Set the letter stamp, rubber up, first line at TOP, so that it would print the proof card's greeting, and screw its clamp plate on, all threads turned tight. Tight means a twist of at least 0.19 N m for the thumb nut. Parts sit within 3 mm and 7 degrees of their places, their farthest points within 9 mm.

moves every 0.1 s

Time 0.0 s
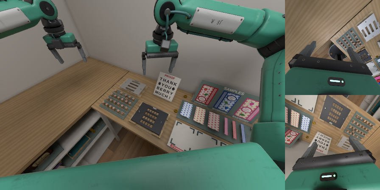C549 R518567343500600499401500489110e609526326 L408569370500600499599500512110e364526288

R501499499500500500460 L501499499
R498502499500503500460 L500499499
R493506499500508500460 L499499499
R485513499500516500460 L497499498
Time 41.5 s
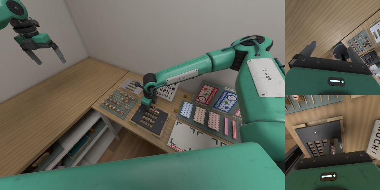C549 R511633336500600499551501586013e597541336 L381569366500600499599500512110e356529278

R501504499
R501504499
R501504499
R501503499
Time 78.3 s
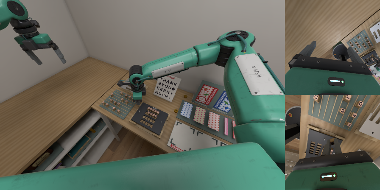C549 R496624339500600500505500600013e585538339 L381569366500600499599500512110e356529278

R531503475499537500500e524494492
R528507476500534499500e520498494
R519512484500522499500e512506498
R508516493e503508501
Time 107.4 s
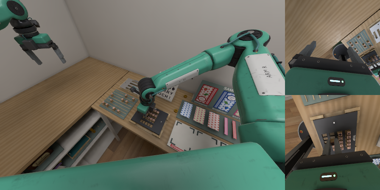C549 R506627321500600499550501586013e591537337 L381569366500600499599500512110e356529278

R502514498
R500511499
R501506500
hold
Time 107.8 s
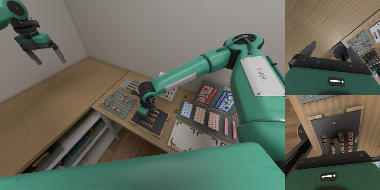C549 R507632321500600499550501586013e591540338 L381569366500600499599500512110e356529278

hold
hold
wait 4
R501501499
R501503499
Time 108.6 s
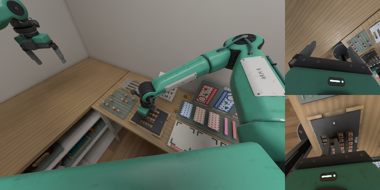C549 R507632321500600499550501586013e591541338 L381569366500600499599500512110e356529278

R501504499
R501503499
R501504499
R501505499
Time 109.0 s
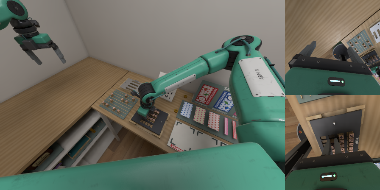C549 R507634321500600499550501586013e591542338 L381569366500600499599500512110e356529278

hold
hold
hold
R501500499500500500510
R501500499500500500508
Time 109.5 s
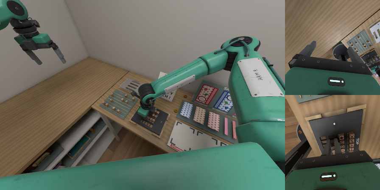C549 R507635321500600499550501586014e590543338 L381569366500600499599500512110e356529278

hold
hold
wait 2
R501493499500500500504
R499486500
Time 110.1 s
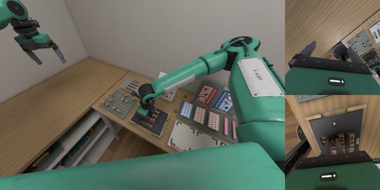C549 R507634321500600499550501586021e591542338 L381569366500600499599500512110e356529278

R489482503
R477483507e480491504
R463489513e466494507
R454494517
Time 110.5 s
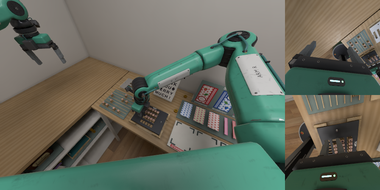C549 R497628325500600499551501586025e582538340 L381569366500600499599500512110e356529278

R451498517
R451499517
R452499517
R451499518
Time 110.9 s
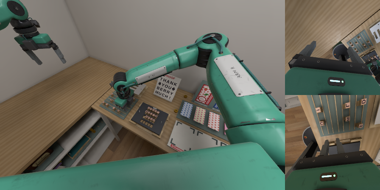C549 R478627331501600498550501586025e563541342 L381569366500600499599500512110e356529278

R451499518
R451500517
R451500517
R453502517
